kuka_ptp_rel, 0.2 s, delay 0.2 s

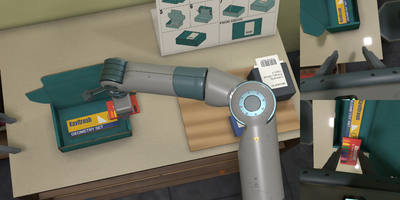R joints 108 13 -109 83 -71 79 -26, 645 -13 122, 0 -1 -100, 100 3 0, 57. L joints 107 56 -107 93 -65 75 -56, 626 325 129, 1 -34 -94, -100 -2 -1, 83. Torso joints 584. Base. Camera 255 -6 1324, 31 -7 -95, -22 -97 0

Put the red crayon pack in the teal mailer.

R: PTP_REL {A1 -2.77, A2 -3.62, A3 -1.06, A4 -3.12, A5 -1.23, A6 -1.86, A7 0.61}
R: GRIP(45.2)
L: PTP_REL {A1 0.04, A2 -0.12, A3 0.00, A4 -0.01, A5 -0.01, A6 0.03, A7 0.12}
